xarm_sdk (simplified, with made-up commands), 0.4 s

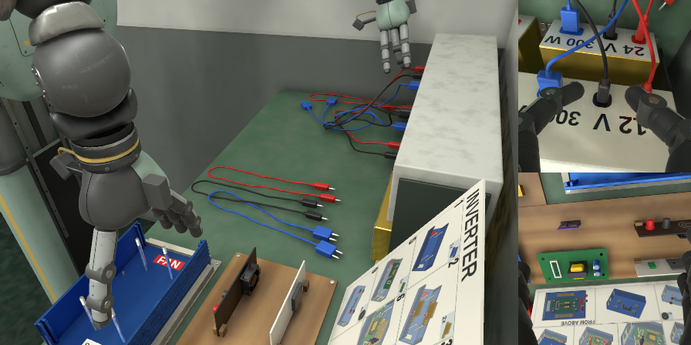R 474 -281 215, 0 0 -100, 0 100 0, 126, tips 0 -75 145, 23 74 147, 0 74 147, -23 74 147. L 640 542 186, 35 -5 -94, -3 100 -6, 35, tips 0 27 145, 23 -102 130, 0 -25 147, -23 -102 129. Base. Camera 759 -521 567, -38 73 -57, 91 42 -7
right.set_servo_cartesian([473.7, -280.7, 215.5, -179.9, -0.1, 180.0])
right.set_gripper_position(850)
right.move_thumb(0.0, -75.3, 145.1)
right.move_index(23.0, 73.7, 146.7)
right.move_middle(0.0, 73.7, 146.7)
right.move_ring(-23.0, 73.7, 146.7)
left.set_servo_cartesian([640.1, 541.8, 185.5, -176.2, 20.1, -176.9])
left.set_gripper_position(233)
left.move_thumb(0.0, 27.0, 144.9)
left.move_index(23.0, -101.8, 129.7)
left.move_middle(0.0, -25.3, 146.7)
left.move_ring(-23.0, -102.0, 129.2)
base.move(0.0, 0.0, 0.0)

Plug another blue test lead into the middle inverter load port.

right.set_servo_cartesian([474.2, -280.5, 215.3, -180.0, -0.1, 180.0])
left.set_servo_cartesian([603.1, 540.2, 183.0, -176.3, 20.0, -160.6])
left.set_gripper_position(237)
left.move_index(23.0, -102.1, 129.4)
left.move_middle(0.0, -25.5, 146.8)
left.move_ring(-23.0, -101.7, 129.6)
